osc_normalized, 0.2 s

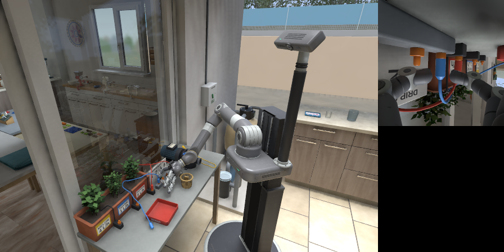R 561 -263 65, 89 15 -43, -17 99 1, 27, tips 0 -26 157, 30 124 158, 0 24 160, -30 125 157. Base. Camera 695 963 1018, -25 -88 -41, -96 28 -1

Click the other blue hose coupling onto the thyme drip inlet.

[-0.063, -0.036, 0.133, 0.000, 0.000, 0.000, 0.64, 0.000, 0.000, 0.000, 0.000, 0.006, -0.007, 0.000, 0.000, 0.000, 0.000, 0.000, 0.000, 0.000, 0.000, 0.000]
